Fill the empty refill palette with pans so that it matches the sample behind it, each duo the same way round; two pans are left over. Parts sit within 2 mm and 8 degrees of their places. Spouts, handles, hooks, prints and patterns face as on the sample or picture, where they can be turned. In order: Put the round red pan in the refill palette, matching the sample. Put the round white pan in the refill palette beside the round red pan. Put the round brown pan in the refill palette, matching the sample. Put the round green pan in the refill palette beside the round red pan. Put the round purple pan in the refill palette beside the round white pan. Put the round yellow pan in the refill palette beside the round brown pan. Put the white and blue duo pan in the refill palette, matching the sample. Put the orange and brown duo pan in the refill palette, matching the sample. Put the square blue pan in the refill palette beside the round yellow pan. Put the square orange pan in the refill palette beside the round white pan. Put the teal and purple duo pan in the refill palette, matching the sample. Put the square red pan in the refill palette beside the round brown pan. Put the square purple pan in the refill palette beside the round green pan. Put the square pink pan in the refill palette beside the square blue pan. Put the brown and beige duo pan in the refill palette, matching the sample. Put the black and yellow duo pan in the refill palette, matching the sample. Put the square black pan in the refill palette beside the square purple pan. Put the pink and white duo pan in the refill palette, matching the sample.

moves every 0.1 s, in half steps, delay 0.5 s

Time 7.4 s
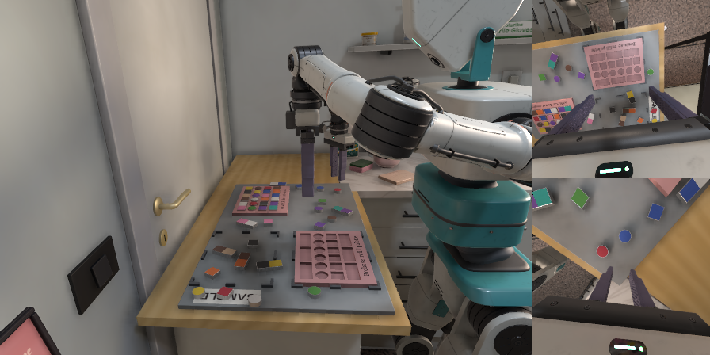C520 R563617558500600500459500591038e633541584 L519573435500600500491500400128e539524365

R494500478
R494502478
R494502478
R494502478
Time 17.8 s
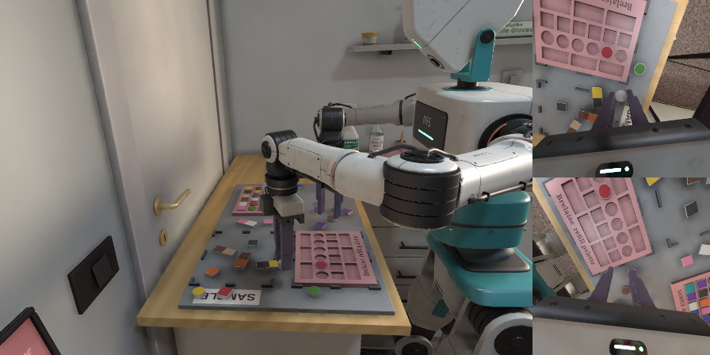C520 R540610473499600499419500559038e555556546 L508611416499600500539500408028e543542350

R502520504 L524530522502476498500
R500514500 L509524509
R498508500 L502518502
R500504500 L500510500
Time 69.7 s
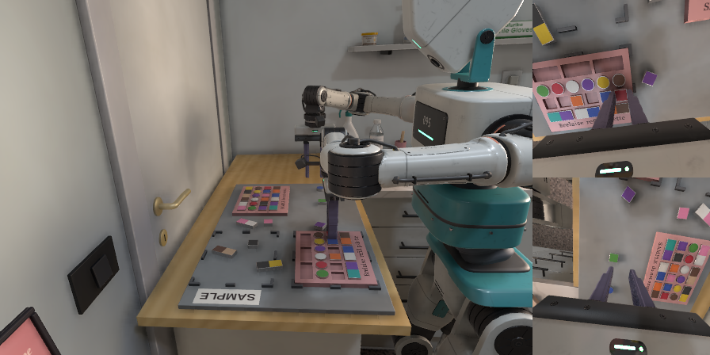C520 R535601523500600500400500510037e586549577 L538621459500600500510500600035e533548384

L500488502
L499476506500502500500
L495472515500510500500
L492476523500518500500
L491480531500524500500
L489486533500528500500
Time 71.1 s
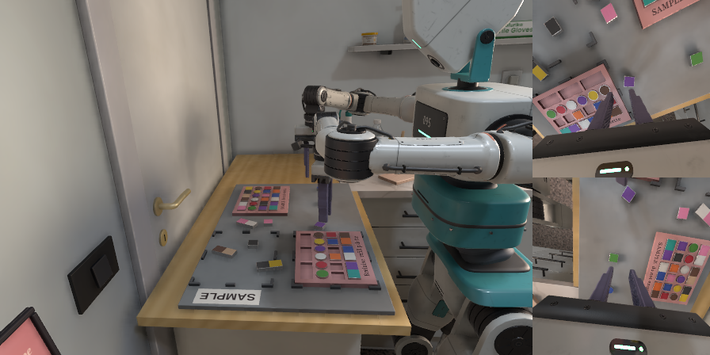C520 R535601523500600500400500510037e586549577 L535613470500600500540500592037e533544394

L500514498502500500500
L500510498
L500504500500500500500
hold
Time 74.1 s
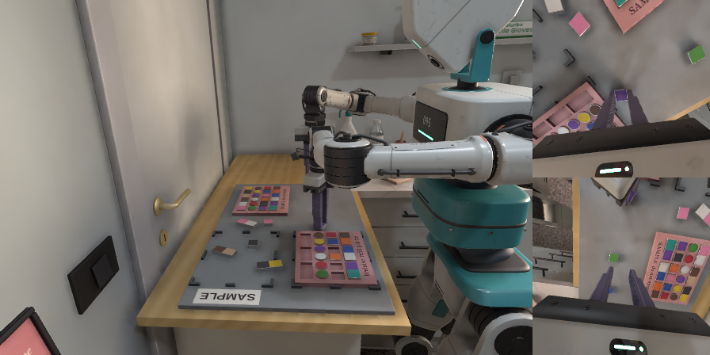C520 R535602523500600500401500512037e585550576 L533622476500600500554500584027e534549401

R445510449500564502500 L501482403498482498500
R445510449500566502500 L502488401498482498500
R445510449500566502500e453498448 L502492401498482498500
R445510449500564502500 L500496401498482500500
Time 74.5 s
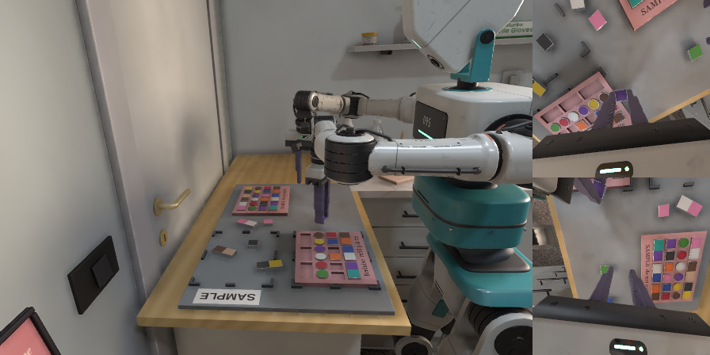C520 R525605514501600500409500541037e574551569 L533613466499600501547500588027e533544390

R445508451500564502500 L500502401498482500500
R445512451500564502500 L500506401500482498500
R445516451498558502500 L501512407500484498500
R449518453498550502500 L502518417498484500500
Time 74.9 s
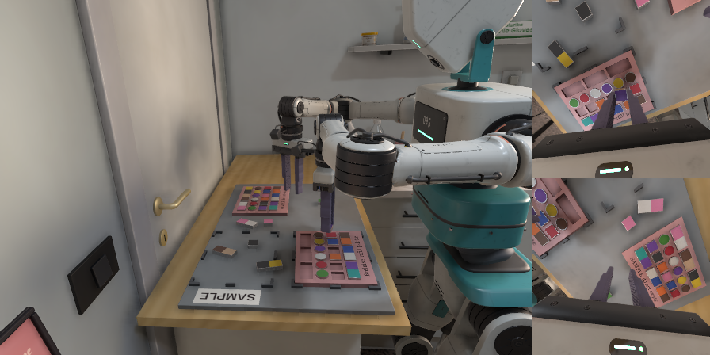C520 R513607502501600500440500580037e562552557 L534610444500600501534499594027e535543369

R460522464500536502500 L503524443498482500500
R476528478500522502500 L501528468498484500500
R489526491500510502500 L499526488498490498500
R496522498 L500522498
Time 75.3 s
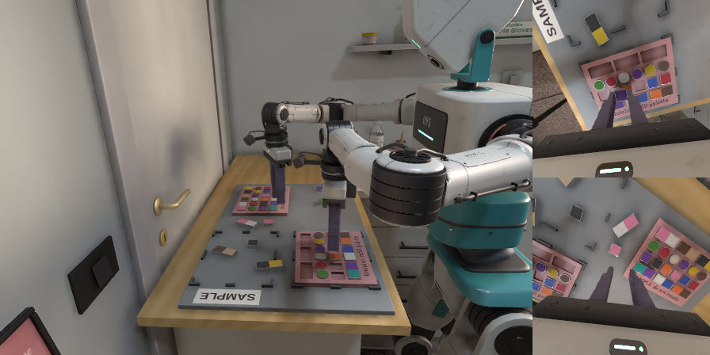C520 R502609492501600501478500598037e555552547 L534611425500600501523499597027e541543353

R500514500 L500514500
R500508500500500500500 L500508500
hold
hold
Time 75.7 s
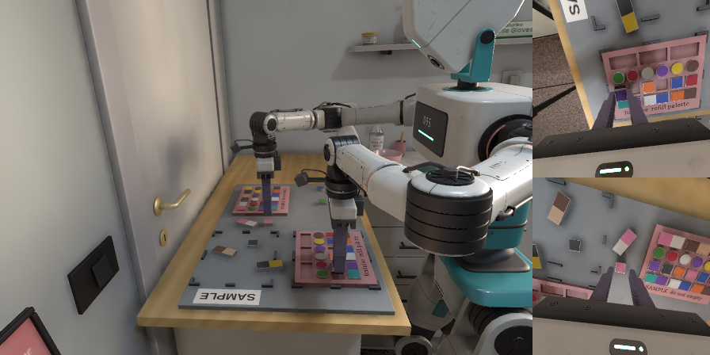C520 R495615486500600500502500600037e550555536 L534616414500600500511500599027e548546341

hold
R502510500 L500504500
R502520500498502500500 L500506500e500494498
R500522500e502506504 L498508500
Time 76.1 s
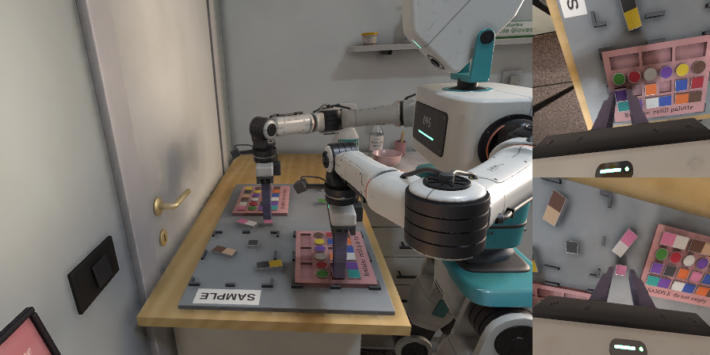C520 R494617486500600501503499600037e550556535 L534619414500600500510500599027e548548341

R500520500500500500500e500500500 L500508500
R500514500 L500510500
R500510498 L500510500
R500504500 L500506500
hold
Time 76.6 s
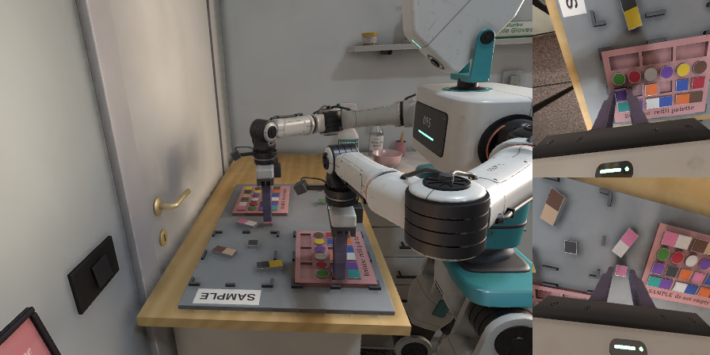C520 R495620485500600500504500600037e550558536 L534620414500600500510500599027e548547341

hold
L500504500500500500500
hold
L500500500
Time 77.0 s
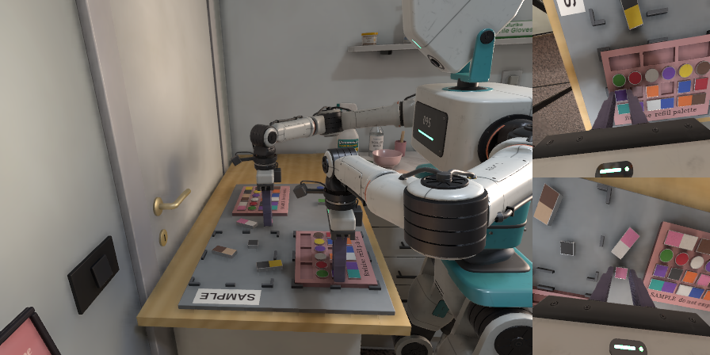C520 R495623485500600500503500600037e550558536 L534622414500600500510500599027e548548341

hold
hold
hold
R500500500500500500486 L500500500500500500510
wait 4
R500500500500500500495
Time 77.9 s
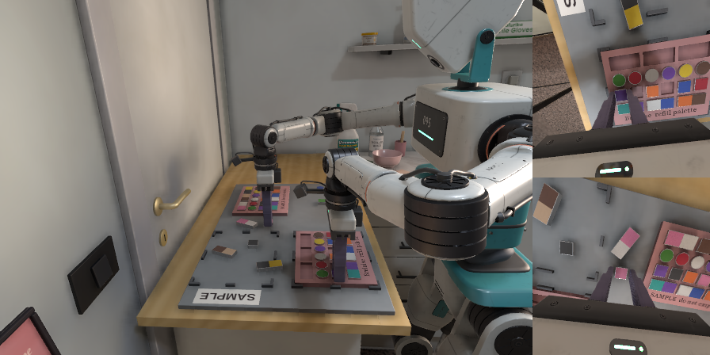C520 R495623485500600500503500600037e550558536 L534622414500600500510500599027e548548341

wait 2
R502486498 L500488500
R505470493 L500472498
R518460480 L497452492
R535458462500502500500 L492440483
R549464447 L485444467
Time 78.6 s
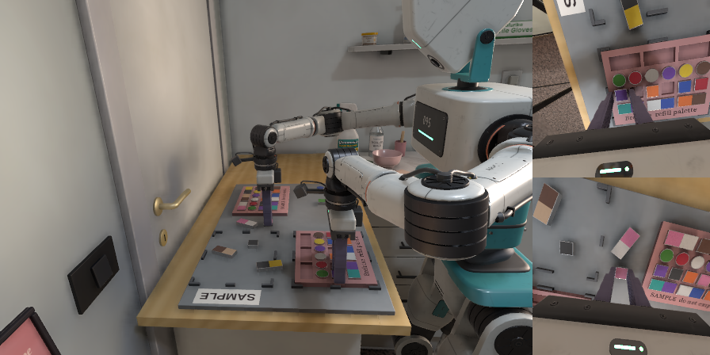C520 R495623485500600500503500600027e550558536 L534622414500600500510500599037e548548341

R558474436500502498500 L480454456
R564482432500504498500 L475464446
R566488431 L472472442
R563494430500502500500e491496473 L472480440500498500500
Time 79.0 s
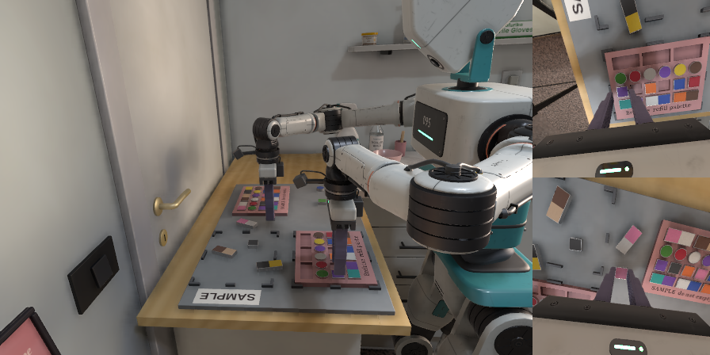C520 R499615481500600500504500600027e550555536 L533612412500600500510500599037e550544339

R563498430 L472486438
R565500429500502498500 L477492446
R566504431498504498500 L482496460
R560510436 L490498477
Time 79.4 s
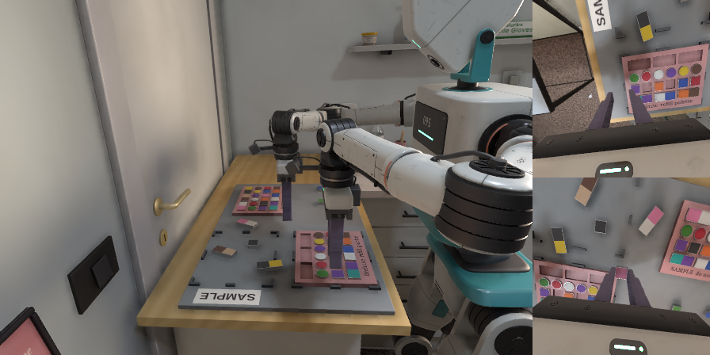C520 R511611468500600500506500600027e549555533 L529604403500600500510500599037e555542334

R554516440500502500500
R540524458500502500500
R522528476500502498500
R509526489498502498500
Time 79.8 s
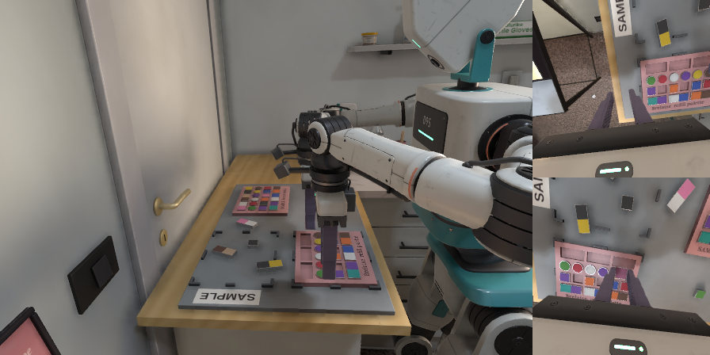C520 R527610451500600500508500600027e546555522 L523602390500600501509499600037e563542326

R502522496
R500514500
R498508502
hold
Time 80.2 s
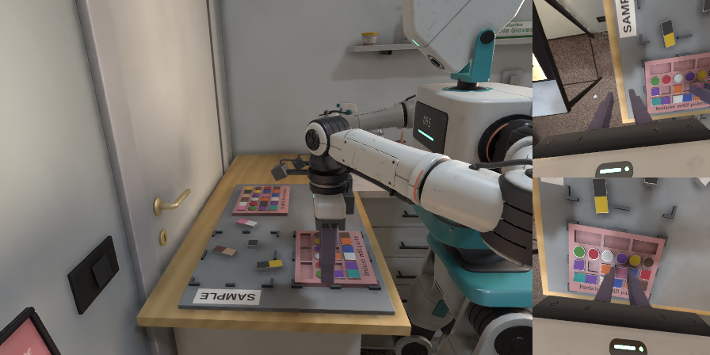C520 R535614442500600501510499600027e545558515 L523601389500600500509500600037e563542326

R500502500
hold
hold
R502502502
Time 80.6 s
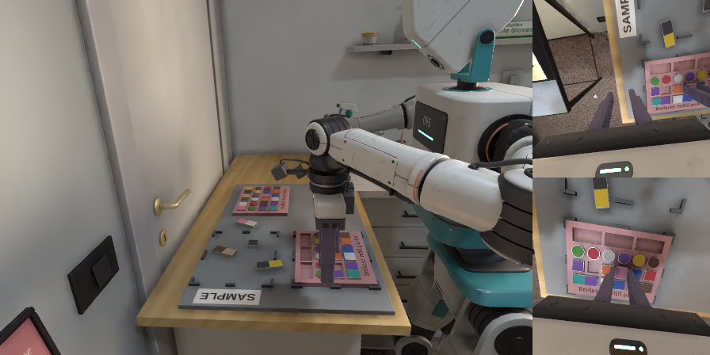C520 R536619441500600500510500599027e546561515 L523601389500600500509500600037e563542326

R504506502
R502508502
R500508500
R500506500
R500504500
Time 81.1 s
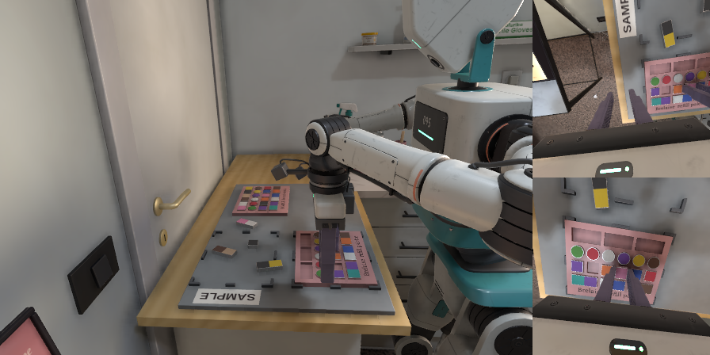C520 R536619441500600500510500599027e546561515 L523601389500600500509500600037e563542326

R500502500
hold
hold
R500502500500500500510
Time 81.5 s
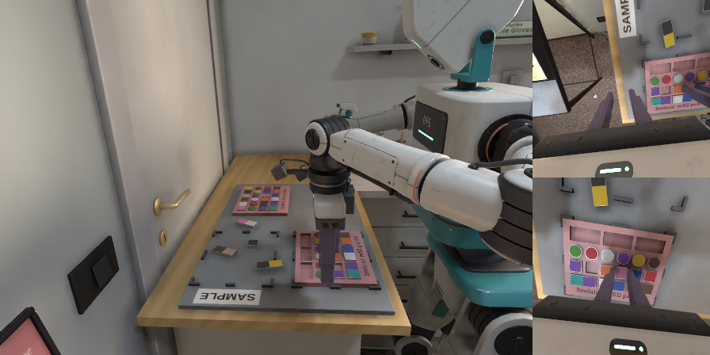C520 R536620441500600500510500599027e546562515 L523601389500600500509500600037e563542326

hold
hold
hold
hold
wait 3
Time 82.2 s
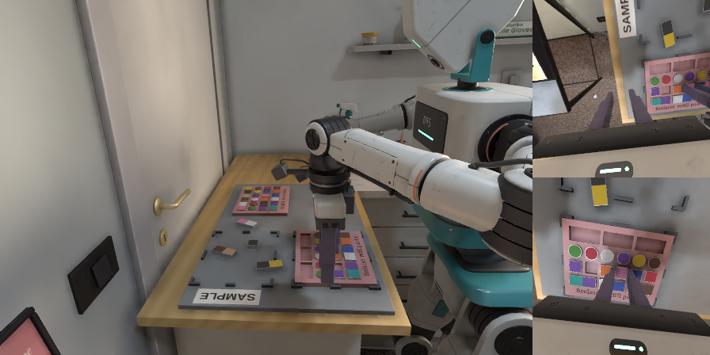C520 R536621441500600500510500599037e546562515 L523601389500600500509500600037e563542326

R498488500
R490474501500502500500
R468464503500510498500
R446464505500520496536
R434472506497534492500
R428478507497548490500e497482490
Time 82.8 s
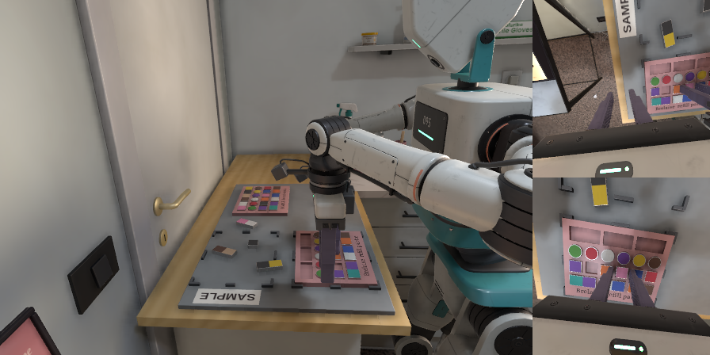C520 R536620441500600500510500599037e546562515 L523601389500600500509500600037e563542326

R426486505495560488500e497484488
R426490503491570487500
R426492503489572487500
R424494503489572489500
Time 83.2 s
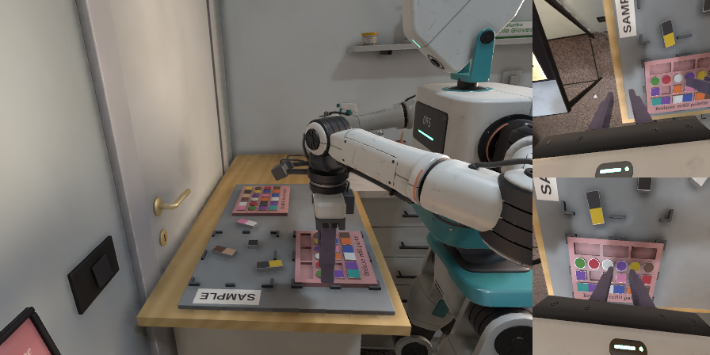C520 R526613442504600499526500597037e545558514 L523601389500600500509500600037e563542326

R422494502487572491500
R422496500485572495500
R420498502484574498500
R416500502484574498500
